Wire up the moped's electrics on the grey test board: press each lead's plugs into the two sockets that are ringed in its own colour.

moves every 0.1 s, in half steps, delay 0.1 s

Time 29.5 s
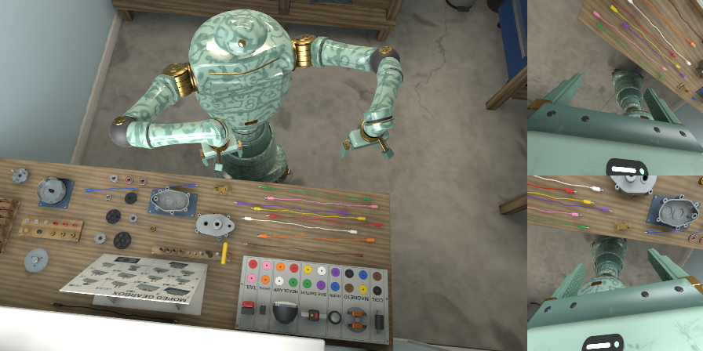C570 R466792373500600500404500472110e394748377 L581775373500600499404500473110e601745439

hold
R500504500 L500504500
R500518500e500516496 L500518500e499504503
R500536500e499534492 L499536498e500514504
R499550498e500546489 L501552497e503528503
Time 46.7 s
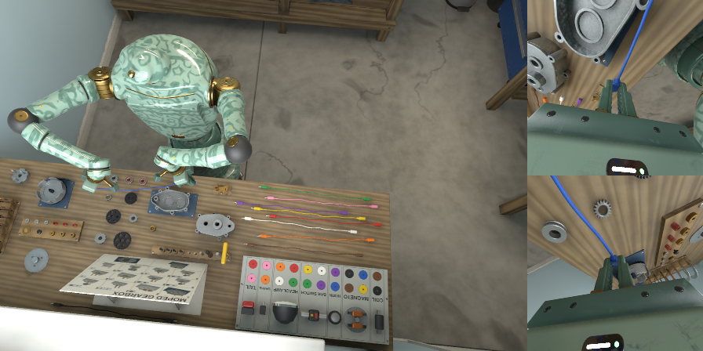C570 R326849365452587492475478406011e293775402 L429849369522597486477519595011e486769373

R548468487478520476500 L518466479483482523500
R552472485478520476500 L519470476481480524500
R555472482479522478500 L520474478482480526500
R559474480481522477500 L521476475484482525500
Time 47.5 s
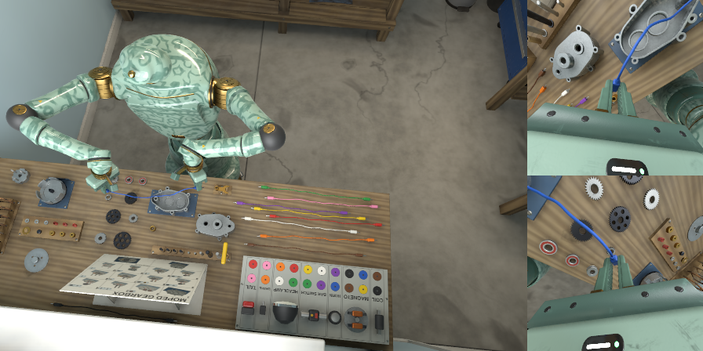C570 R348838358477595477441468426011e296770401 L437838360496594465446527580011e509771384

R565482478478522476500 L523482470484482525500
R565482478480520475500 L523482470481482524500
R565482478480520475500e521504482 L522484468481480524500
R565482478478520476500 L522484468484480525500
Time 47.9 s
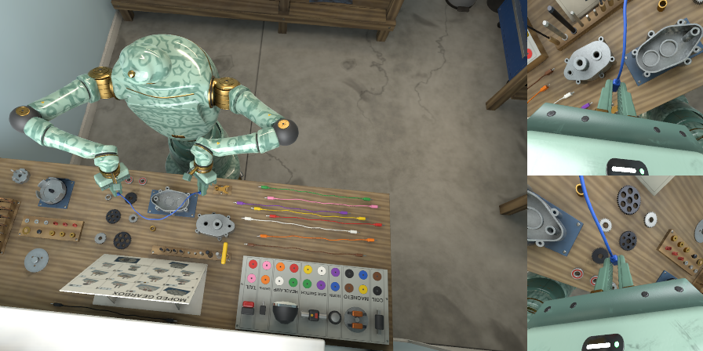C570 R363834353491593465423471443011e302769397 L442834353484585451430525567011e523778393

R566484478478520476500 L522484468484482525500
R568482477478520476500 L524484468481482524500
R566484478478522476500 L525484469481482524500
R566484478478522476500 L524484468481482524500
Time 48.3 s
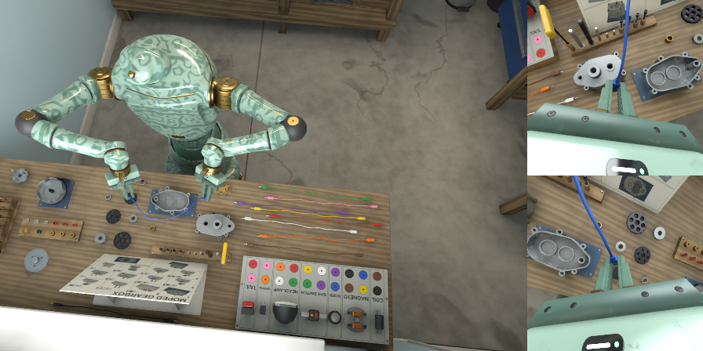C570 R377830348500588452411477460011e309768393 L447831346477575438418519554011e530785400

R566484478478520476500 L522486468482482526500
R566482478480520475500 L522486468482482526500
R565482478480520475500 L523484470481482524500
R563484479479520478500 L523484470483482523500
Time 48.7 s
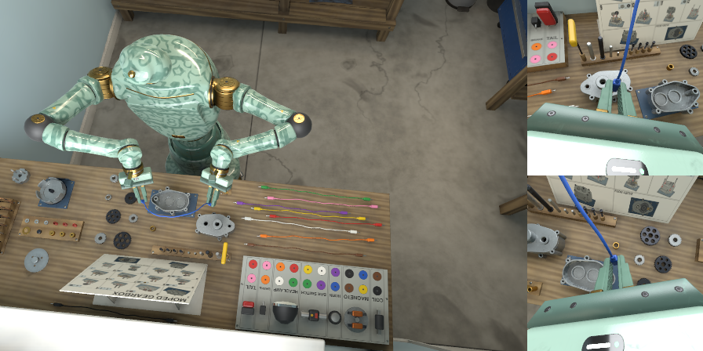C570 R389828344505580441404488475011e317767390 L451828340473563427410510542011e534789404

R557486481482518479500 L520486473486484520500
R538490488488512485500 L513490483490490514500
R518496496493506494500 L505494492495494508500
R504498499
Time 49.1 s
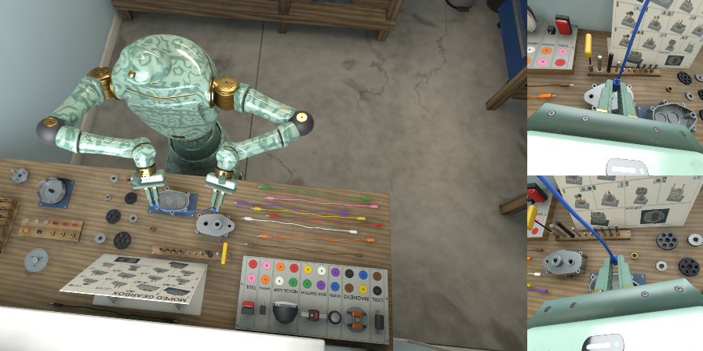C570 R401825340508571430401500489011e327766386 L455826334473551418405500531011e536793408

hold
hold
hold
hold
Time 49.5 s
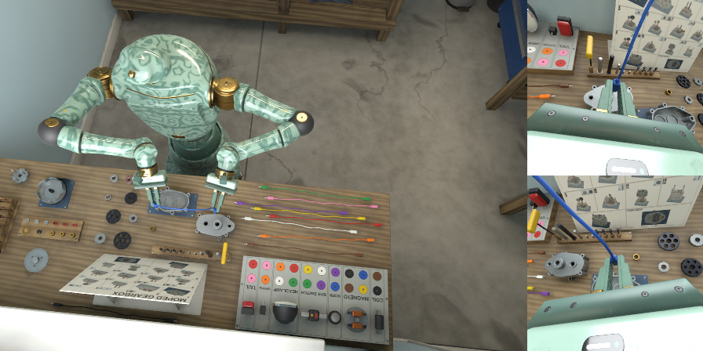C570 R401825340507571430401500489011e328766386 L455826334474551418405500530011e536793408

hold
R499500503
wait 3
B500501500
B500505500
B501510500
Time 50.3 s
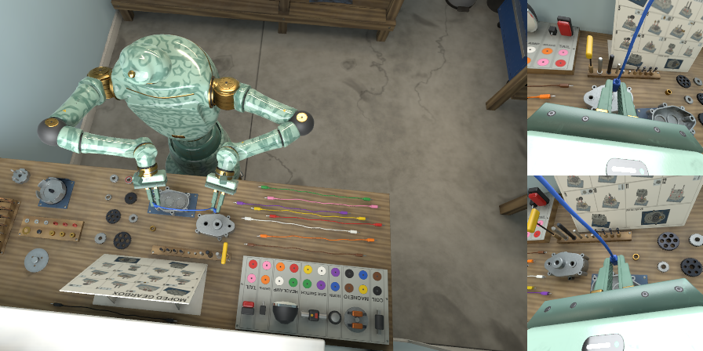C570 R401825340507571430401500489011e328766386 L455826334474551418405500531011e536793408

B501516500
B502521501
L501500502 B502526501
B502531501
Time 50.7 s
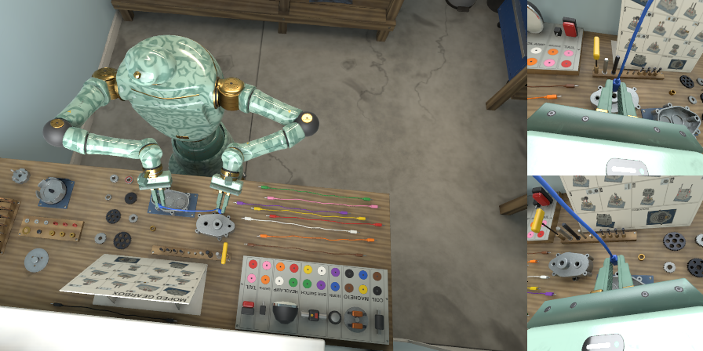C570 R407825339507571430401500489011e333766385 L461826333474551418405500530011e542793407

B502537501
B503541501
B503545501
R500500500 B503549501
